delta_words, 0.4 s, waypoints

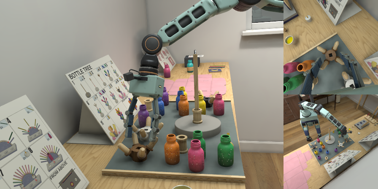R -35 372 840, -21 91 -35, -86 0 51, 75. Base. Camera 458, -2 28 96, 100 8 0

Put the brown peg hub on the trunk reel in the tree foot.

R left 7 down 28 near 10 tipaway 0 close 35
